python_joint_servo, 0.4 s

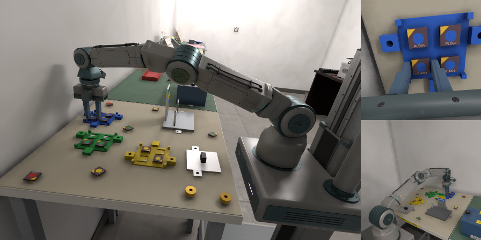R joints -3 66 -33 39 29 80 74, 762 -85 23, 0 -1 -100, -100 1 0, 32. Torso joints 456. Camera 402 645 393, 2 -90 -43, -99 -7 10
arm.servo_j([-0.058, 1.153, -0.572, 0.678, 0.513, 1.400, 1.294])
arm.gripper.move(0.032)
torso.move(0.456)

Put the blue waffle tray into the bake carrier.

arm.servo_j([-0.137, 1.054, -0.575, 0.839, 0.502, 1.353, 1.296])
arm.gripper.move(0.038)
